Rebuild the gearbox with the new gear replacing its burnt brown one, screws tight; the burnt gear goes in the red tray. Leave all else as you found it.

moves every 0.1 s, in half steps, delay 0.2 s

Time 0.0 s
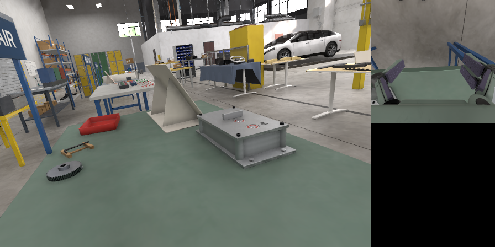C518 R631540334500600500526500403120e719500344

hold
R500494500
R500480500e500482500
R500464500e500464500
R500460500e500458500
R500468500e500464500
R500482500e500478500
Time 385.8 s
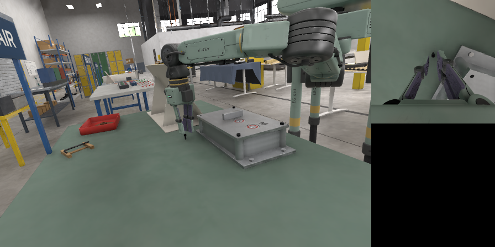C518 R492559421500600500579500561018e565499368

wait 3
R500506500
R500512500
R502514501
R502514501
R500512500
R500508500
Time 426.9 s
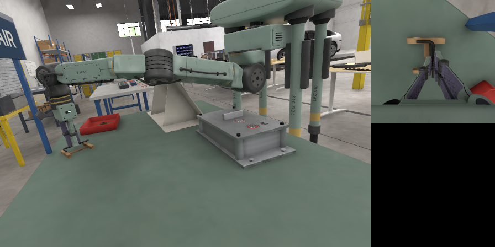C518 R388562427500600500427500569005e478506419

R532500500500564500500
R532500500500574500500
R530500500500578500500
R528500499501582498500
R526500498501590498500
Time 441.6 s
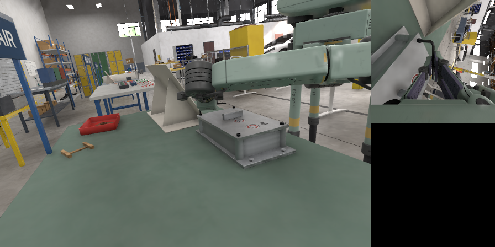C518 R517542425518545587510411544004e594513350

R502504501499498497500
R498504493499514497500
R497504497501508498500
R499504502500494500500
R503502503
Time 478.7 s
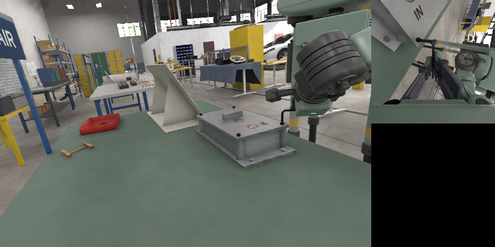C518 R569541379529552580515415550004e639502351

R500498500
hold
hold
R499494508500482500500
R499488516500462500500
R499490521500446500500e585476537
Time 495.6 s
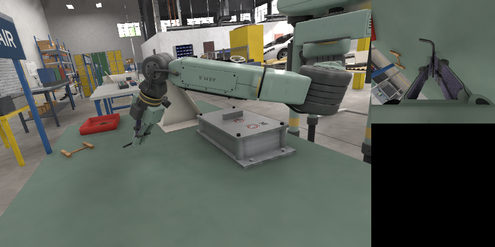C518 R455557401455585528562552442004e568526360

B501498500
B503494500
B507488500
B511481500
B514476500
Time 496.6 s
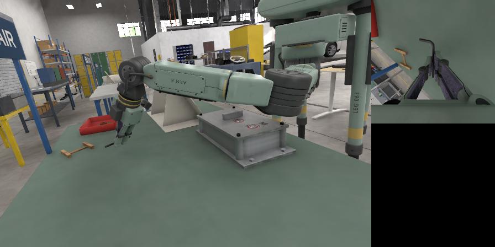C518 R437557407455585527562552442004e552526366

B523460500
B523460500
B522462500
B520464500
B518469500
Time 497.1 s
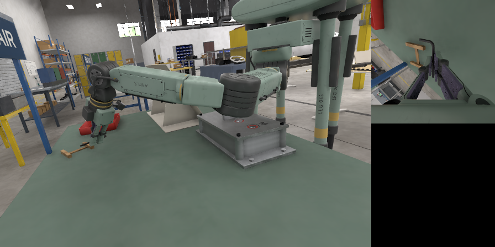C518 R413557415455585527563552442004e528526374

B516473500
B512479500
B508485500
B505491500
hold
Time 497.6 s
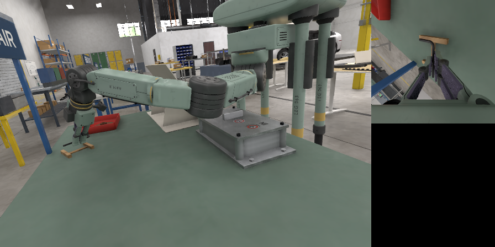C518 R397558421455585527563552442004e510526380

hold
hold
hold
hold
hold
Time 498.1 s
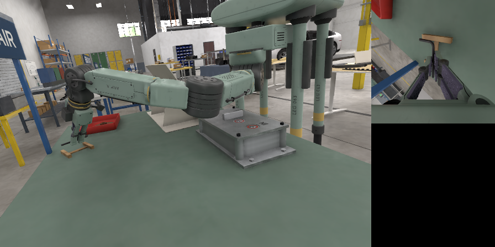C518 R395557421455585527562552442004e508526381

hold
Re503484499
Re510456497
Re509440499
R500498500e510438501
Re509440505
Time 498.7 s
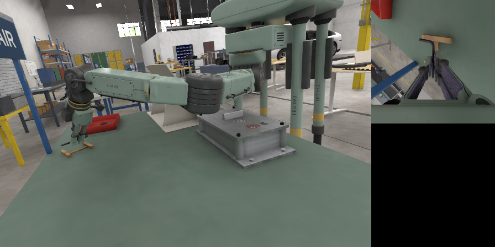C518 R395558422455585527563552442004e509522381

Re506444508
Re504460508
hold
hold
hold
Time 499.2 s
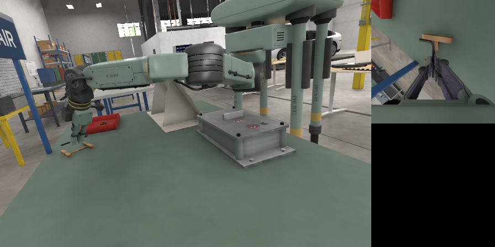C518 R395557421455585527563552442004e510507382

R497510501498500499500
R494518500497500497500
R494522500
R498522499
R500520500
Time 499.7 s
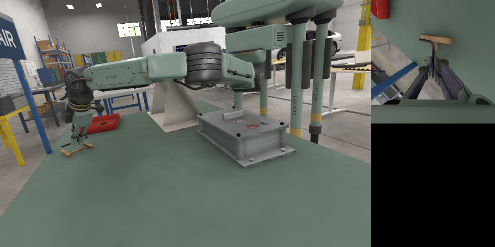C518 R394559422456586527563551441004e509507383

R500516500
R500510500
R502506501500500500510
R500504500500500500507
R500502500
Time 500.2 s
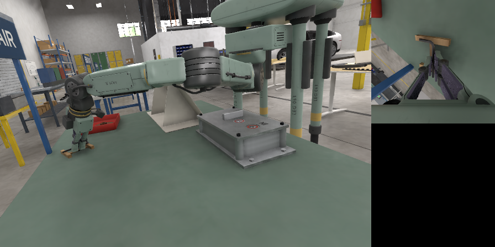C518 R394564422456586526563551441004e509509383

hold
hold
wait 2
R500500500494502494500
R500500500490502486500
R497500501486502478500
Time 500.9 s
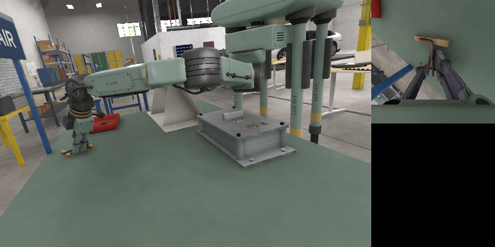C518 R394564422456586526563551441013e509509383

R497498501484502473500
R499498504482502471500
R499498504481502468500
R497498503481502470500
R497498503482502473500
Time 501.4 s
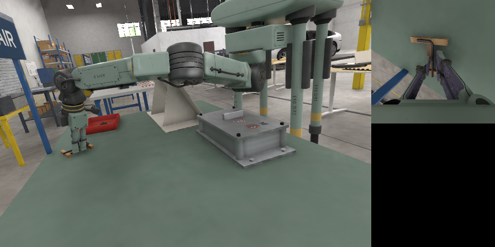C518 R394564422473595517569532435013e497505393

R499498502484500478500
R499500502489500483500
R499500502493500489500
hold
hold
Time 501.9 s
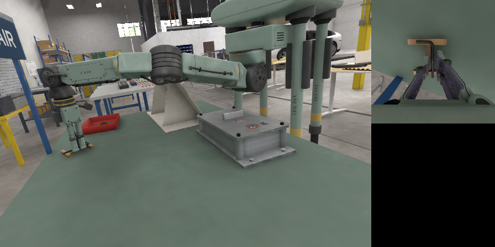C518 R393564423497600502573504432013e484505410

hold
hold
R498500499
R498502499499502502487
R498502499
R500500500500500500500
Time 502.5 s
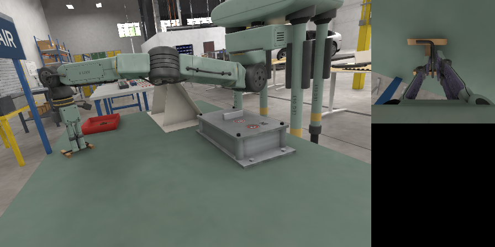C518 R393564423500600500573500432013e483505412

hold
R500500500
hold
hold
hold
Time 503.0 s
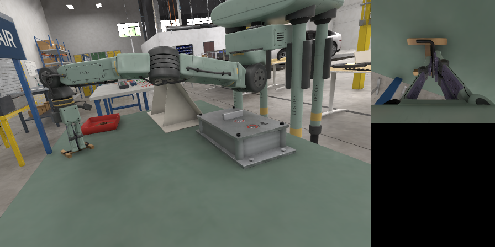C518 R393564422500600500573500431005e483505412

R500496500
R500492500
R500486500
R502484501500496500500
R515488501500476500500
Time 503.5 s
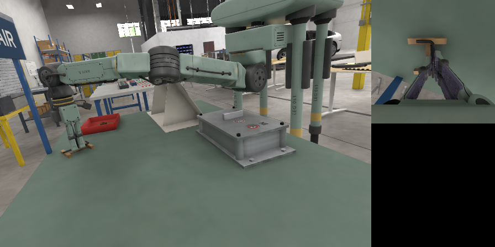C518 R393563422500600500573500431005e483505412

R525496502500452500500
R531498502500436500500
R530500506503428499500
R525500506503420499500e520474486
R521500507500414500500
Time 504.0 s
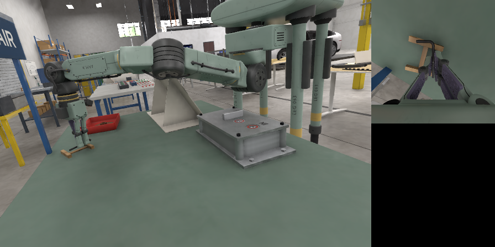C518 R398561423499600500593500463005e487501408

R516500508500410500500e511488491
R512500508501408498500e506500494
R506500508501406498500e502498501
R499500510500402500500e497502503
R492500510500400500500e492508506
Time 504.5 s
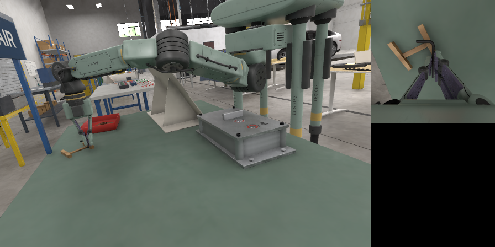C518 R403561425500600500590500544005e491496405

R487500506500402500500
R482500504500402500500
R477500505500404500500
R473500504500408500500
R472500501500414500500
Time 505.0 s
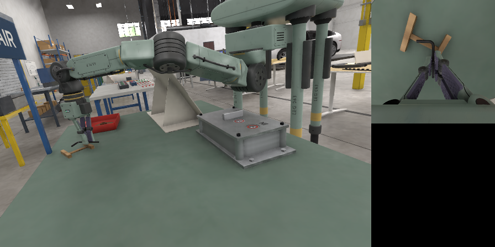C518 R400561427500600500517500598004e489497407

R468500500500420500500
R468500500498426499500
R466500499498432499500
R469500498499442502500
R482506498499466502500
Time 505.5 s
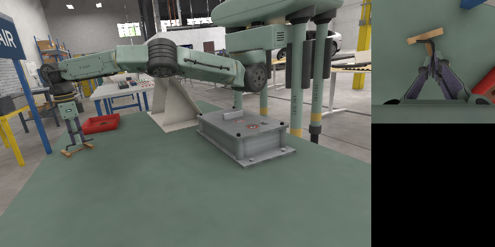C518 R392561428501600500450500586004e482500417

R494508498
R497510501
R500510500
R500508500
R500506500500500500510
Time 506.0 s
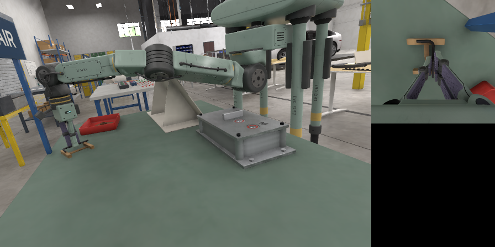C518 R388562427500600500427500569004e478503422

R500504500500500500507
hold
hold
hold
hold
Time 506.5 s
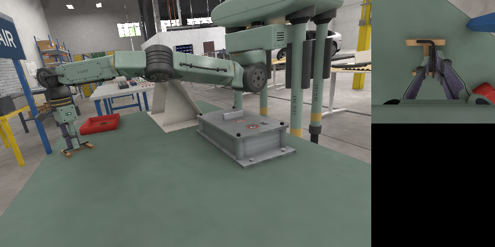C518 R388564427500600500427500569013e478503422

R507478498
R517458493500500500540
R543450479500500500540
R569460464501500498540
R582462456501500498540e576460414
R587460456500500500540e578484406
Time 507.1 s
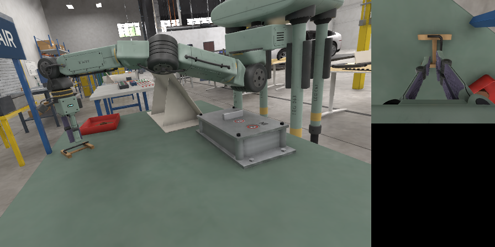C518 R395556424500600500428500569013e483497416

R589458454500500500540e580500409
R589460454503500499540e576514418
R592458453501500498540e577510429
R589460454501500498540e579492447
R589460456501500498540e582480458
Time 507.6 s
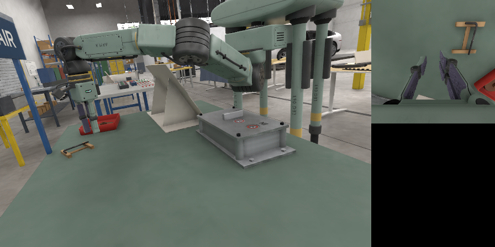C518 R416546413499600500428500569030e505492393

R589460456501500498540
R590460452501500498540
R589460454501500498540e579506466
R591458455501500498540e579514468
R589460454501498498537
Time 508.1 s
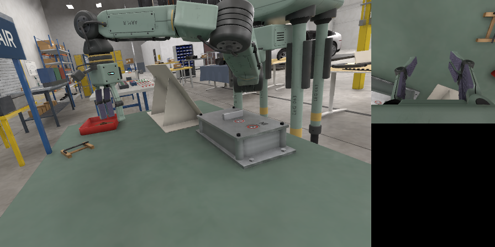C518 R443534400499600499428500569079e528488381

R582462458
R574466462
R562474468
R546480478
R523490487
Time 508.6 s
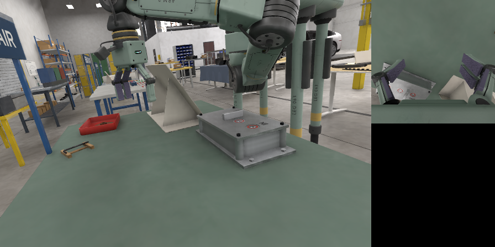C518 R465524389499600499427500568120e550488375

hold
R500500500
hold
hold
hold
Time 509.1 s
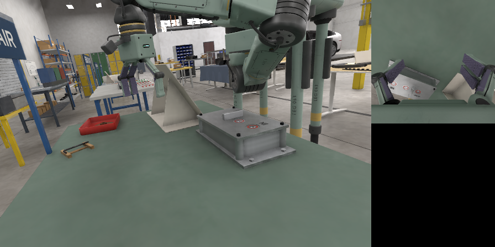C518 R470522386500600500427500568120e556488375

hold
hold
hold
hold
hold
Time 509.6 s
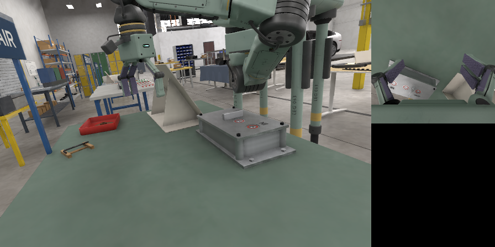C518 R470522387500600500427500568120e555488375

hold
